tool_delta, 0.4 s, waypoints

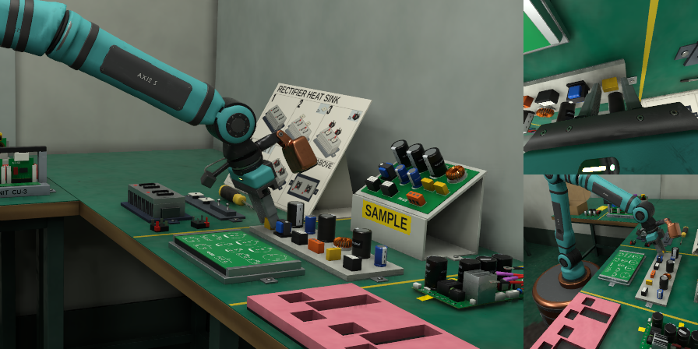R 32 409 1728, 38 90 20, -47 0 88, 36. Camera 442, 1 18 98, 100 -4 0

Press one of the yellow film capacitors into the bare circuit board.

R501500500500500500464
